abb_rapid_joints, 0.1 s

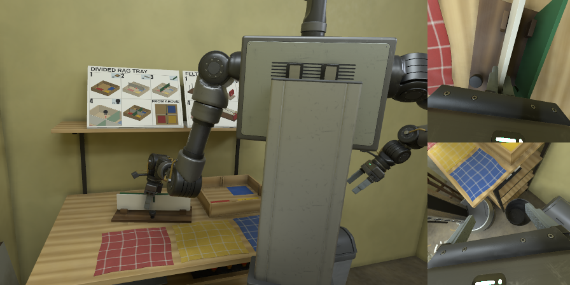R joints 53 60 -82 105 -45 9 38, 425 -256 207, 2 65 -76, 100 -3 0, 110. L joints -6 12 37 89 8 -87 62, 282 605 49, -7 23 -97, 96 29 0, 5. Torso joints 933. Base. Camera -790 65 614, 95 22 -22, 23 -97 4
T_ROB_R: MoveAbsJ [53.4,60.3,-81.7,105.2,-45.1,8.6,38.0], vmax, fine, tool0;
T_ROB_R: g_MoveTo 110.0;
T_ROB_L: MoveAbsJ [-5.5,11.9,37.4,88.7,8.3,-86.6,61.9], vmax, fine, tool0;
T_ROB_L: g_MoveTo 5.5;
Set_torso [932.9];
Set_base [0.0,0.0,0.0];

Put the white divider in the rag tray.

T_ROB_L: MoveAbsJ [-6.2,12.8,37.9,96.4,8.7,-94.6,61.2], vmax, fine, tool0;
T_ROB_L: g_MoveTo 0.0;
